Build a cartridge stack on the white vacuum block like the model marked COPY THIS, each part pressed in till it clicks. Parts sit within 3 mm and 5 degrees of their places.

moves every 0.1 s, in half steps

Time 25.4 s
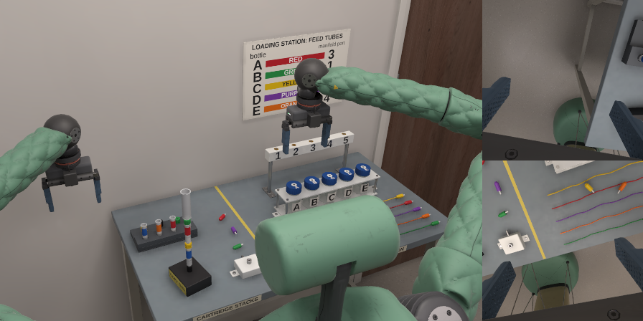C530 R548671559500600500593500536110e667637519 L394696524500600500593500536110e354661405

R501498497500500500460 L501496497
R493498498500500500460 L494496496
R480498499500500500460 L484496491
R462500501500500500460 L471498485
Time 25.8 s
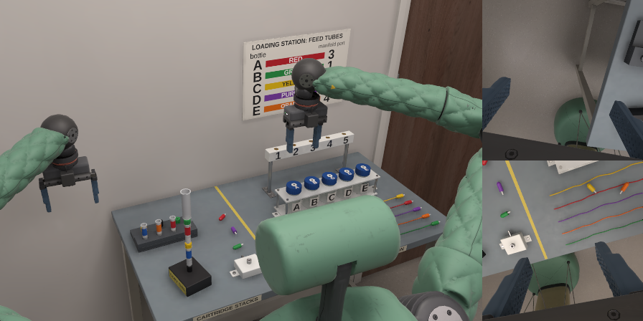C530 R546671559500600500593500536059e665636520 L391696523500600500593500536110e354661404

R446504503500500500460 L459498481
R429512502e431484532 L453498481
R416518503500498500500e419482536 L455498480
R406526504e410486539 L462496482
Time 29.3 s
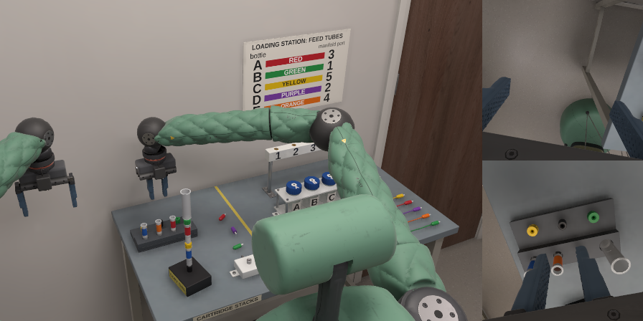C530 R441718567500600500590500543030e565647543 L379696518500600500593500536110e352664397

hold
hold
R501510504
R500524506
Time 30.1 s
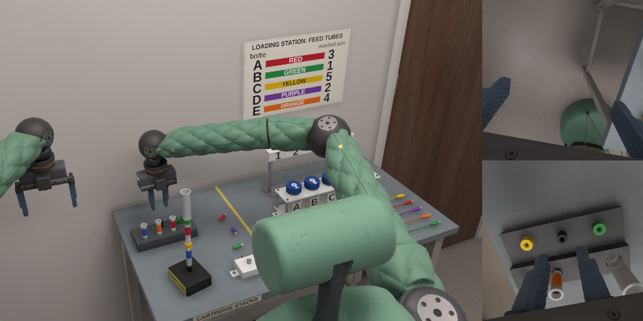C530 R441731569500600500590500543030e564653545 L379696518500600500593500536110e352664397

R502564499e479540506
R502558499
R501546497
R504540499
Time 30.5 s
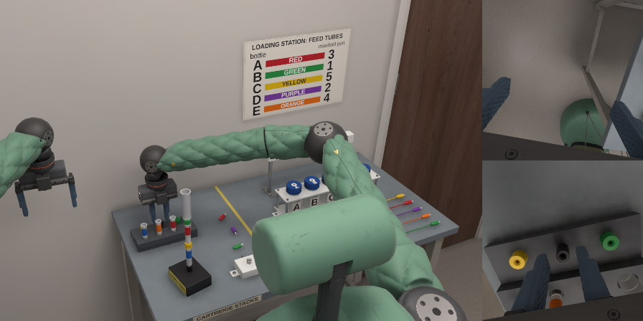C530 R441743569501600500590500543030e563658546 L379696518500600500593500536110e352664397

R504528499
R502518499
hold
R502500499
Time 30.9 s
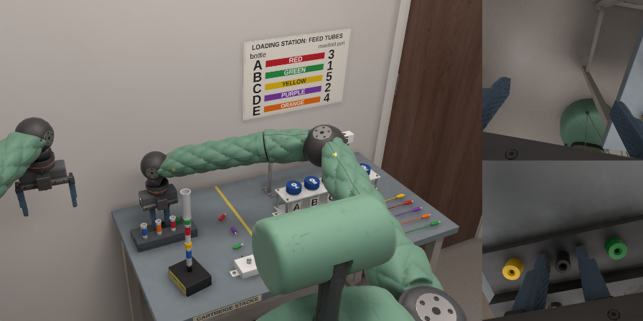C530 R440747569500600500590500543030e562661546 L379696518500600500593500536110e352664397

hold
hold
R504496499500500500470
hold
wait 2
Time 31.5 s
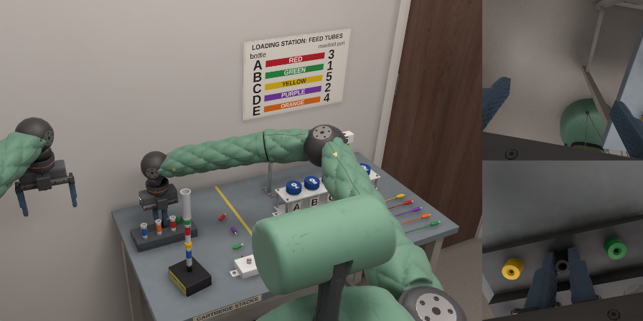C530 R441747569500600500590500543014e562661546 L379696518500600500593500536110e352664397

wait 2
R502490499
R502478499
R504462499
R506446498
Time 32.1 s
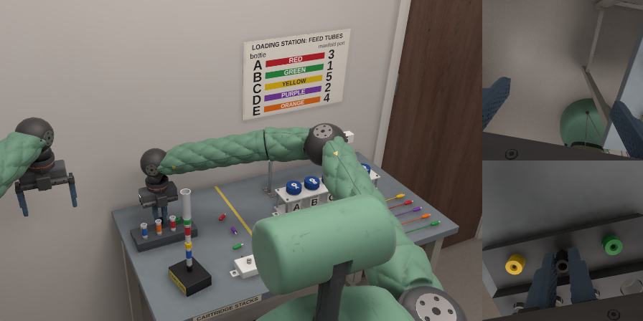C530 R441743569501600500590500543014e563659546 L379696518500600500593500536110e352664397

R509432497
R518416491e507466491
R535412485
R556416478
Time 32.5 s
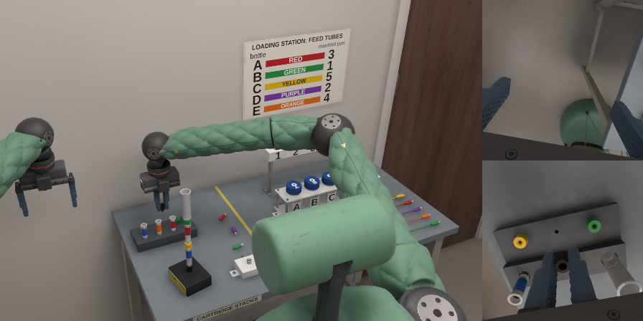C530 R444728568500600500590500543014e568650545 L379696518500600500593500536110e352664397

R576434470
R593452462
R599476456e584480502
R600494453e584486502
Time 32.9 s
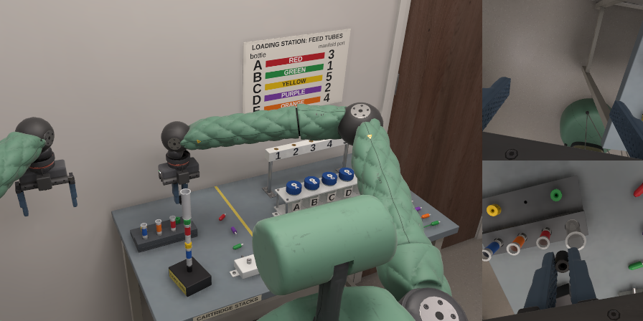C530 R461718560500600500590500543014e586643544 L379696518500600500593500536110e352664397

R601506449e584494502
R599514449e582504502
R595520446e579510501
R593524445e574510499
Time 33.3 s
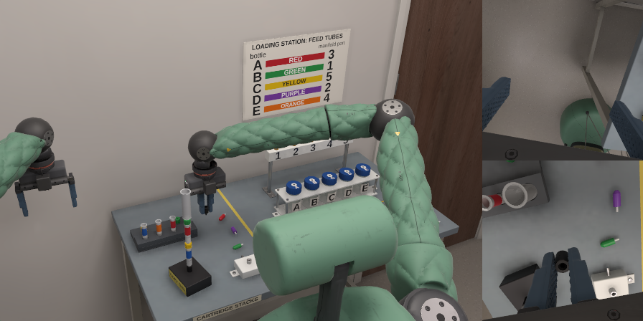C530 R480721550500600500590500543014e605641543 L379696518500600500593500536110e352664397

R593528441e573510497
R590530438e569512496
R583528436e563514496
R573526437500500500500e552514496
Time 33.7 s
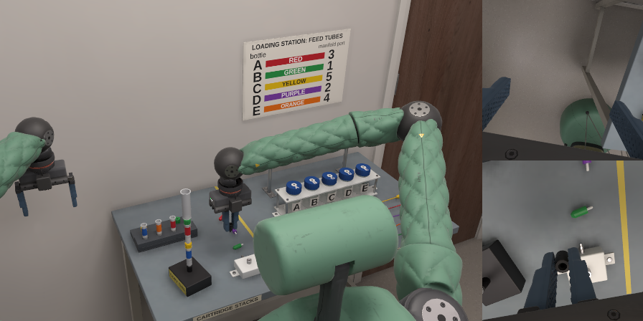C530 R498727537500600500590500543014e621642541 L379696518500600500593500536110e352664397

R561522444e541512496
R550516450e533510497
R538510459e521510499
R526506467e511508500
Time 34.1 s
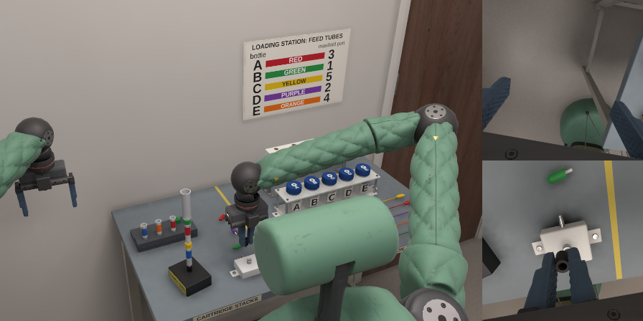C530 R508731527500600500591500543014e630642540 L379696518500600500593500536110e352664397

R516504479
R507500491
hold
hold
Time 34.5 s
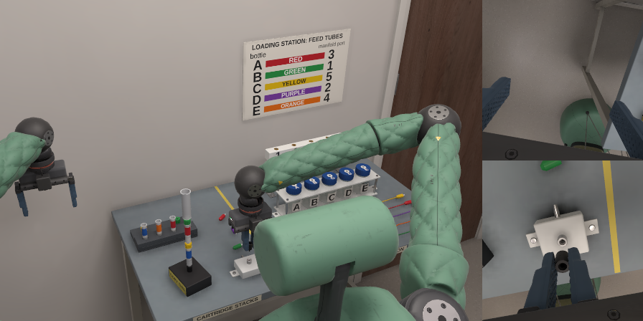C530 R510732524500600500591500543014e631643539 L379696518500600500593500536110e352664397

hold
R502518499
R502536499
R502538499
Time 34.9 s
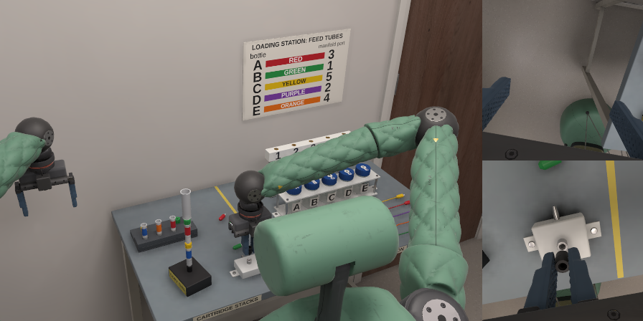C530 R510736525500600500591500543014e630645540 L379696518500600500593500536110e352664397

R502526499
R501520497e488510509
R503518497
R502518499
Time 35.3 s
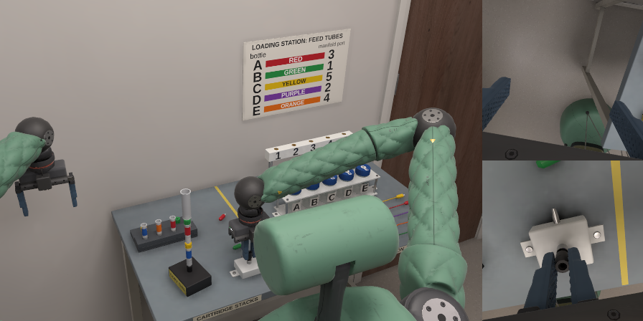C530 R510740524500600501590500543014e629646541 L379695518500600500593500536110e352664397

R502524499
R502526499
R502526499
R502522499
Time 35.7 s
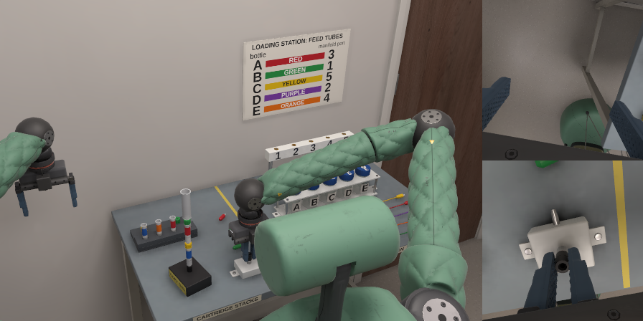C530 R510741524500600501590500543014e629647542 L379696518500600500593500536110e352664397

R502520499
R502510499
R502498499
R502494499
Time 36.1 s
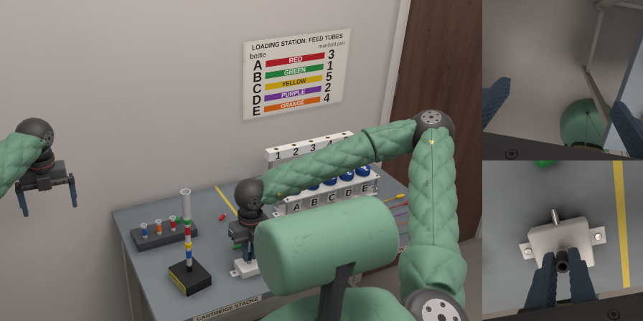C530 R510741524500600500590500543014e629647542 L379696519500600500593500536110e352664397

hold
hold
hold
R502494499500500500516
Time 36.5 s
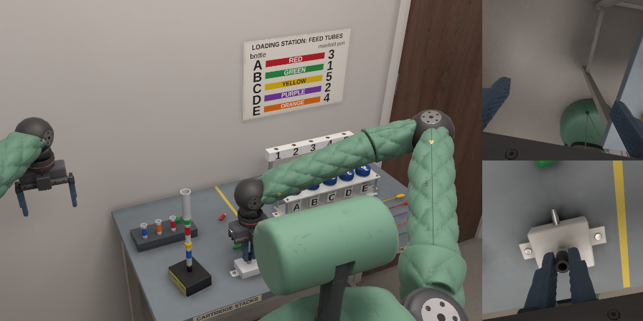C530 R510741524500600500590500543014e629647542 L379696518500600500593500536110e352664397

hold
hold
hold
R504496499
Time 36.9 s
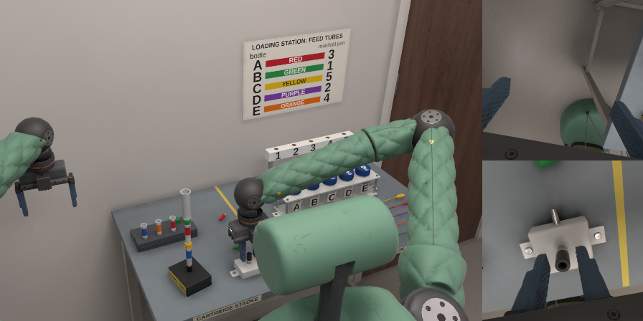C530 R510741524500600500590500543030e629647542 L379696518500600500593500536110e352664397

R504486499
R502470499e499488496
R498454505e495482493
R490446514e494484496
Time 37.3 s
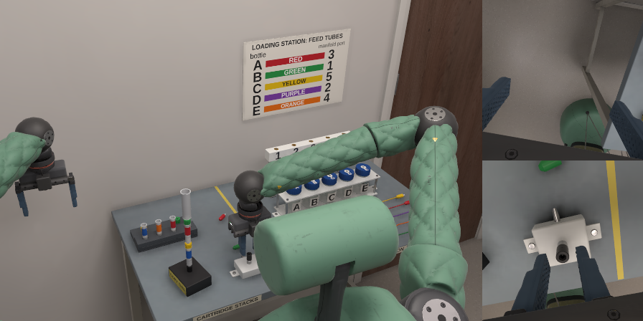C530 R510734525500600500590500543030e630644540 L379696518500600500593500536110e352664397

R476446532e481488500
R460450553e466490506
R444458567e451496511
R435466573e437502514
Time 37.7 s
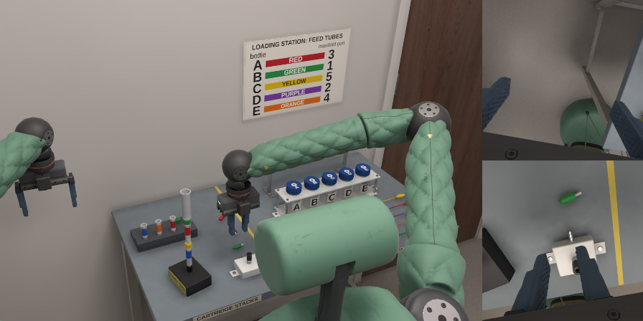C530 R500725537500600499590500543030e625641540 L379696518500600500593500536110e352664397

R428474571e427504516
R423476568e419506517
R418480566e410508516
R413486559
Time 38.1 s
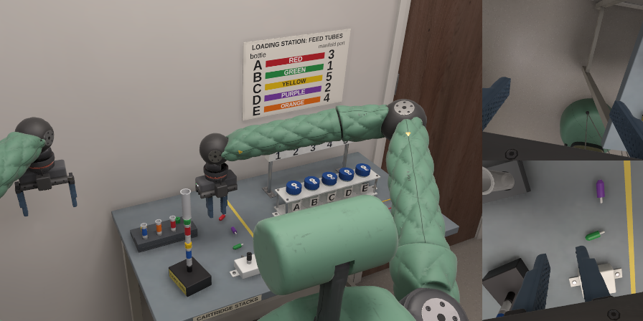C530 R484721551501600499590500543030e610641543 L379696518500600500593500536110e352664397

R406494551
R402498542
R398502529e385522506
R397506516e383520500
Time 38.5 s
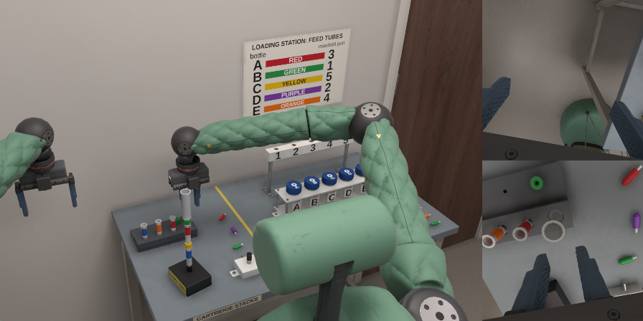C530 R463721559501600499590500543030e590644545 L379696518500600500593500536110e352664397

R395510498e382524496
R398514484e387530494
R406516470e394528489
R419514465e406524487
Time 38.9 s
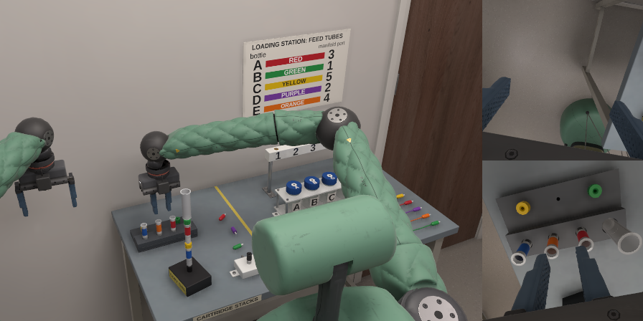C530 R443725556501600499590499543030e569646543 L379696518500600500593500536110e352664397

R436512464
R449510465
R467508474
R477506478501500502500
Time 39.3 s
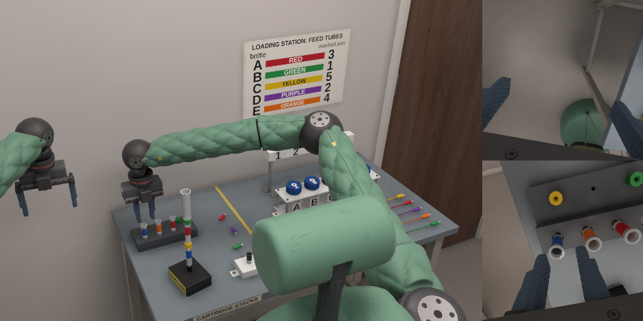C530 R433727550501600500591499543030e558648541 L379696518500600500593500536110e352664397

hold
R498498494
hold
hold
R502512499
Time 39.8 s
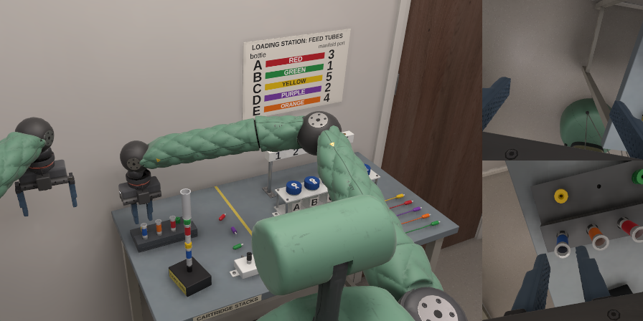C530 R432728549500600500591500543030e557649541 L379696518500600500593500536110e352664397

R501530497
R501542497
R502542499e480530503
R504536499
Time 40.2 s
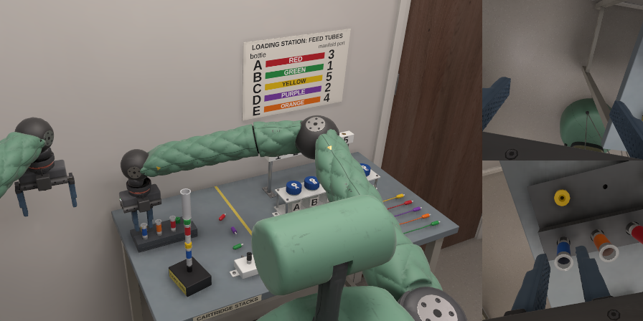C530 R431736549500600500591500542030e556652542 L379696518500600500593500536110e352664397

R504522499
R504510499
hold
hold
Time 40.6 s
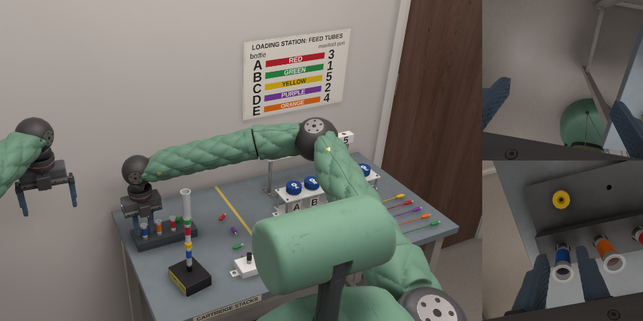C530 R431739549500600500591500542030e555654542 L379696518500600500593500536110e352664397

R502496499500500500470
hold
hold
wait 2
R504484499
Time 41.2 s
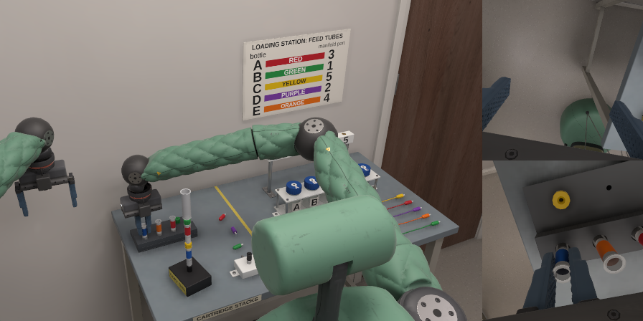C530 R431739549500600500591500543015e555654542 L379696518500600500593500536110e352664397

R504470499
R502450499
R501436497
R506420500
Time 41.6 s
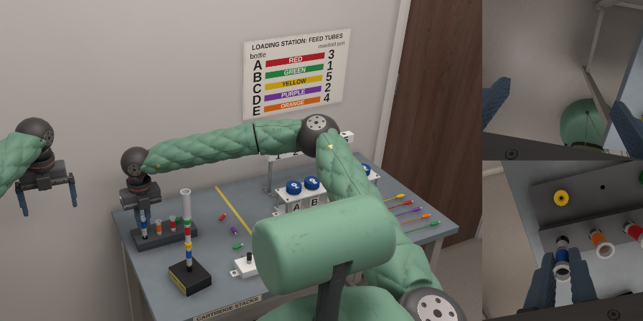C530 R431730549500600500590500543015e556650541 L379696518500600500593500536110e352664397

R516414503e505470490
R536414510
R557424517
R583446523
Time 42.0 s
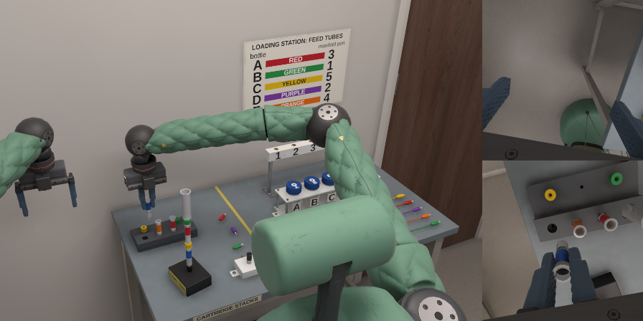C530 R438714551500600500591500543015e564642540 L379696518500600500593500536110e352664397

R601464525e579490514
R610482522e588494515
R612492517e592500513
R613506508e592510513
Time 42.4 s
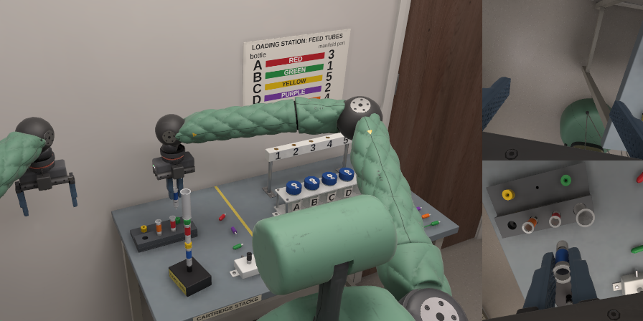C530 R459710556500600500590500543015e584638542 L379696518500600500593500536110e352664397

R613510501e593512509
R611514490e591512505
R612516481e592512503
R607520467e589514500
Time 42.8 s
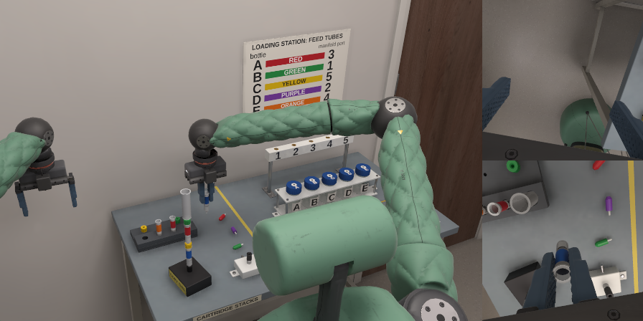C530 R481713554500600500591500543015e607639542 L379696518500600500593500536110e352664397

R599520458e582512496
R593518441e576512492
R584514431e567508491
R570512424e550506490
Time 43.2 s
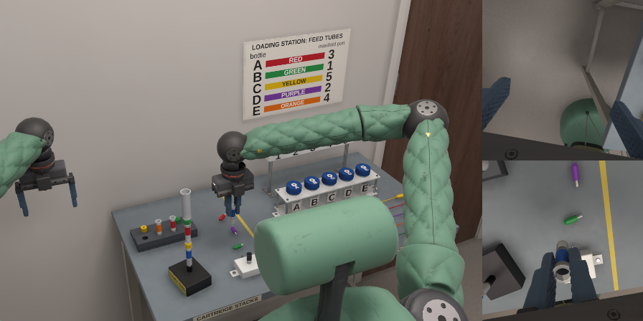C530 R500718543500600500591500543015e625640540 L379696518500600500593500536110e352664397

R557508422e540502492
R540504428e523502494
R529502439e514502497
R519500453e504500499
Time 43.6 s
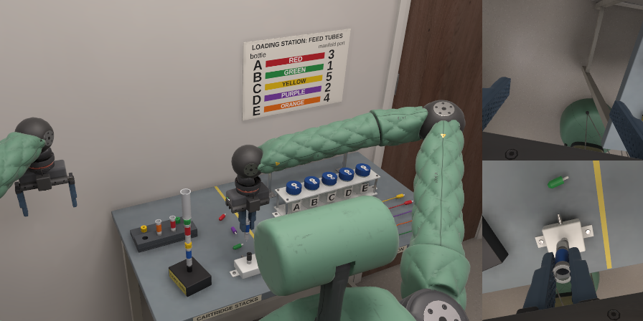C530 R509719529500600500591500542015e632639537 L379696518500600500593500536110e352664397

R514498467
R508498482
hold
hold
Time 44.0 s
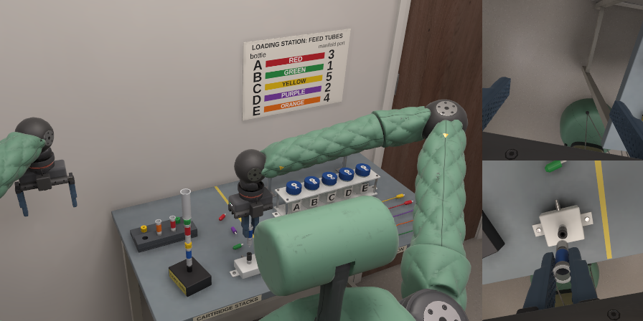C530 R510719524500600500591500542015e633638537 L379696518500600500593500536110e352664397

hold
hold
R502510499
R502524499
R502528499
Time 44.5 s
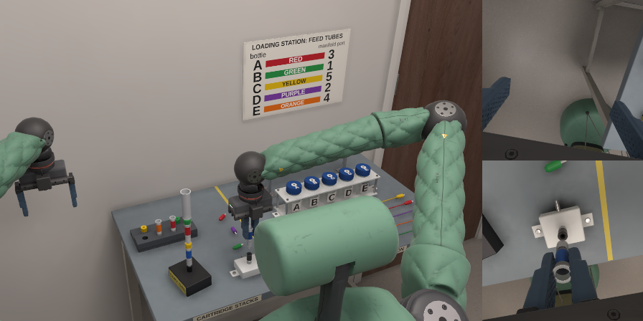C530 R510722524500600500591500542015e633639537 L379696518500600500593500536110e352664397

R502524499
R502520499
R504518499
R504516499
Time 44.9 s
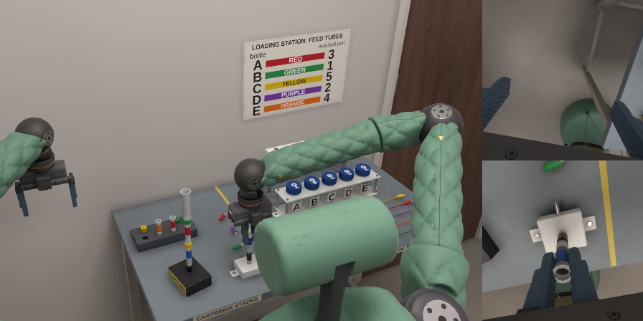C530 R510726524500600500591500543015e632642539 L379696518500600500593500536110e352664397

R504520499e488510509
R502526499
R502528499
hold
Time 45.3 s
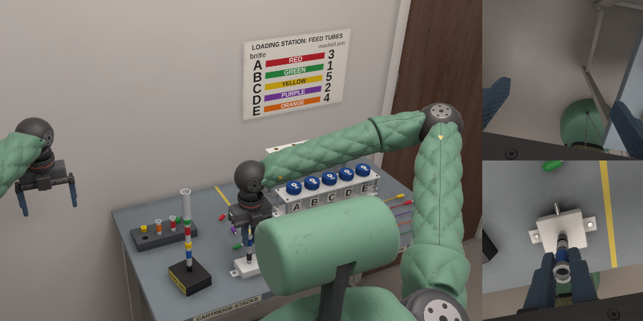C530 R510728524500600500591500543015e631642539 L379696518500600500593500536110e352664397

hold
R504506499
R504494499
R504492499
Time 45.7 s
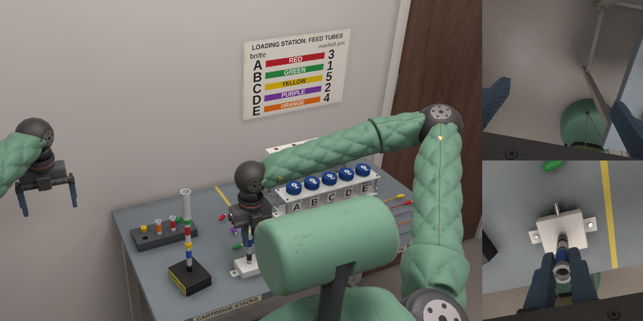C530 R510728525500600500590500543015e632642539 L379696519500600500593500536110e352664397

hold
hold
R501492497
R501492497500500500517
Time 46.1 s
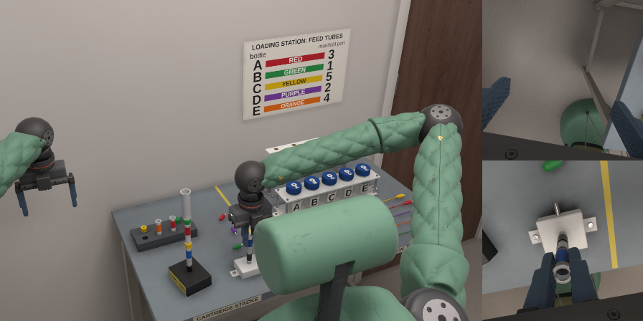C530 R510728524500600500591500542015e632642539 L379696518500600500593500536110e352664397

hold
hold
hold
R502496499
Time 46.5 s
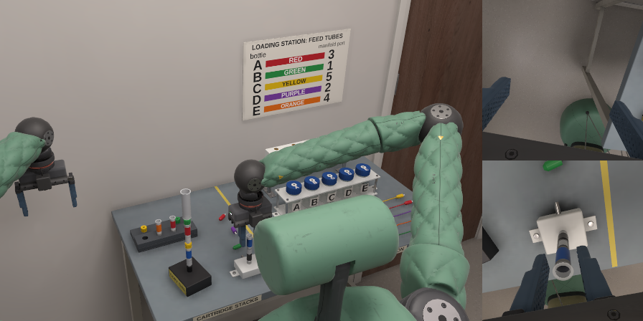C530 R510727524500600500591500543032e632642539 L379696518500600500593500536110e352664397

R502484499
R502468499
R503452501e499482492
R498446505
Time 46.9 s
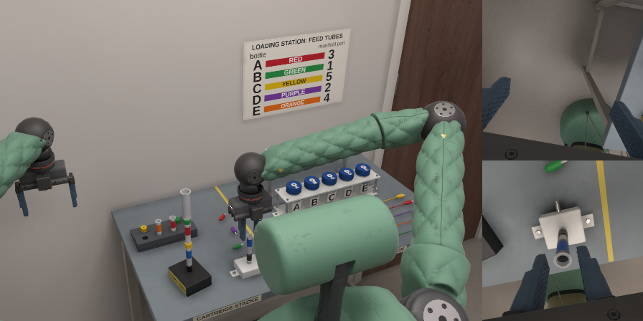C530 R510720525500600500591500542032e633639538 L379696518500600500593500536110e352664397

R482454519
R465470538
R446482556e444502516
R434490564e428502518
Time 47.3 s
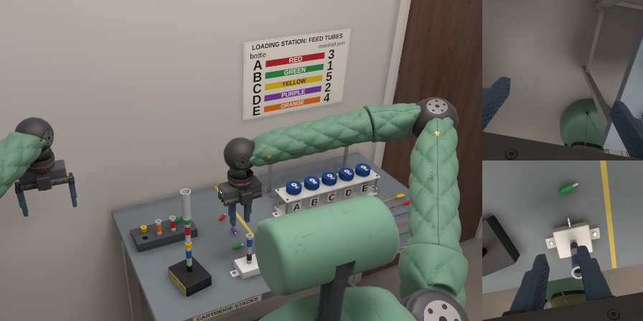C530 R501715534500600499591500542032e627637538 L379696518500600500593500536110e352664397

R423494568e416508522
R417498570e408514523
R412502568
R409506565503500501500
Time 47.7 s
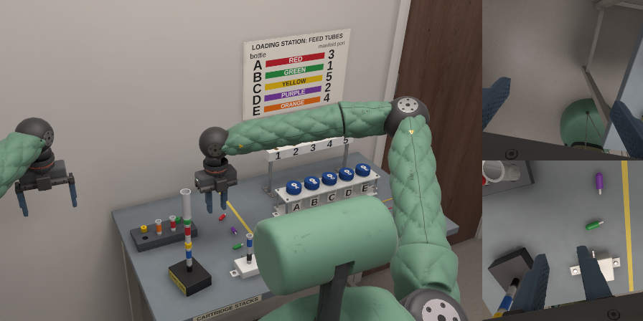C530 R484715548500600499591500542032e611638542 L379696518500600500593500536110e352664397

R405510562
R405512556e390528514
R401516549e386528509
R396518542e381530505
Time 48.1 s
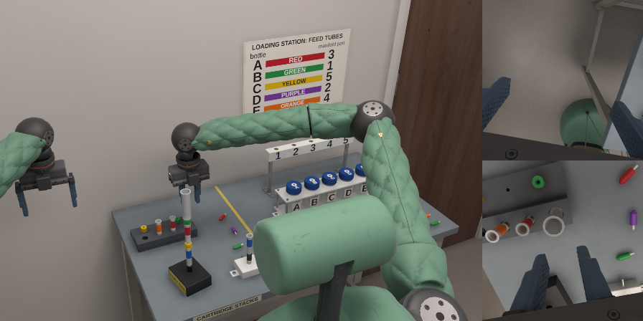C530 R464718559501600499591500542032e591642544 L379696518500600500593500536110e352664397

R395520534e377538502
R392522526e375540496
R399524515e382542492
R406522504e387540488
